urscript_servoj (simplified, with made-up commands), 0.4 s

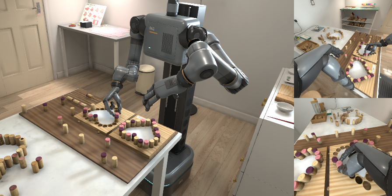R joints -4 13 -43 117 -7 -64 81, 471 18 57, 8 62 -78, 93 -32 -16, 7, tips 17 29 123, 25 62 125, 6 44 67, -13 42 60. L joints 21 60 8 101 99 -97 3, 512 329 282, -36 -36 -86, -82 57 10, 96, tips 17 13 122, 29 -106 123, 6 -107 125, -18 -107 121. Torso joints 631. Base. Camera 1107 771 675, -67 -58 -47, -68 74 6
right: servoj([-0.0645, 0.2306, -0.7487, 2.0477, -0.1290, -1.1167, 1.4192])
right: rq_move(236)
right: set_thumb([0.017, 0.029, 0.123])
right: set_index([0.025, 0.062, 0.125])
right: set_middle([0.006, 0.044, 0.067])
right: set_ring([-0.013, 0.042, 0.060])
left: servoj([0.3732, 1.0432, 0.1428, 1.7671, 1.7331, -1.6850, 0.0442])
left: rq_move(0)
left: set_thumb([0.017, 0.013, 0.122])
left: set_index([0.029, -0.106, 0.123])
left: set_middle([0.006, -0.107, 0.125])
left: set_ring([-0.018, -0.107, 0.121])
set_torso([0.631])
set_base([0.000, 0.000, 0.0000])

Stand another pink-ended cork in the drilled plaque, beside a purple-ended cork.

right: servoj([-0.0620, 0.2292, -0.7480, 2.0531, -0.1276, -1.1251, 1.4178])
right: rq_move(226)
right: set_thumb([0.016, 0.026, 0.124])
right: set_index([0.025, 0.065, 0.125])
right: set_middle([0.006, 0.044, 0.066])
right: set_ring([-0.014, 0.042, 0.060])
set_base([0.000, 0.000, 0.0003])
